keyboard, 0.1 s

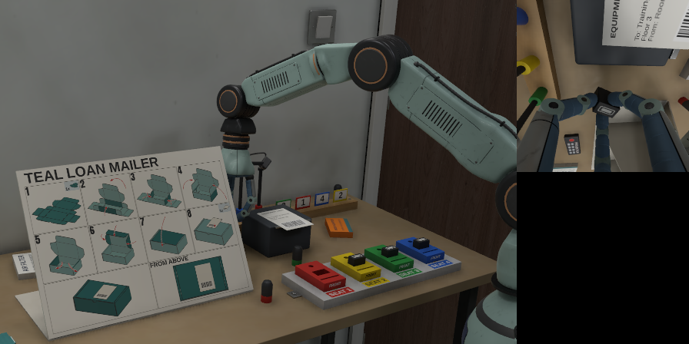R -29 615 1630, -2 98 -18, 16 -18 -97, 18, tips 0 -16 146, 15 8 146, -16 8 146. Base. Camera 702, 2 30 95, 100 -5 0

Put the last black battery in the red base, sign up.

> d4 r4 s3 e7 l2 x15
